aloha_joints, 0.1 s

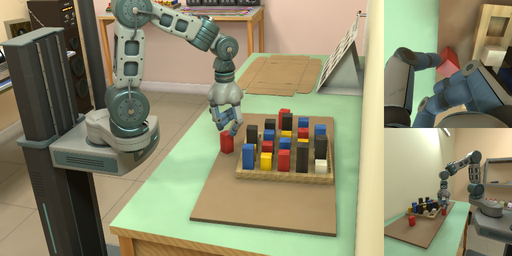R joints 35 -73 2 124 0 54 72, 430 89 943, 0 0 -100, 83 -56 0, 37, tips 0 -28 157, -16 0 128, 0 28 157, 22 0 96. Torso joints 572. Base. Camera 803 -1115 1536, -34 84 -42, 94 35 -7
[0.609, -1.279, 0.037, 2.164, 0.003, 0.944, 1.262, 0.23, 0.000, -0.028, 0.157, -0.016, 0.000, 0.128, 0.000, 0.028, 0.157, 0.022, 0.000, 0.096, 0.572, 0.000, 0.000, 0.000]

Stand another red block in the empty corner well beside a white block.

[0.615, -1.276, 0.060, 2.185, -0.009, 0.895, 1.254, 0.23, 0.000, -0.028, 0.157, -0.019, 0.000, 0.125, 0.000, 0.028, 0.157, 0.023, 0.000, 0.099, 0.572, 0.000, 0.000, 0.000]
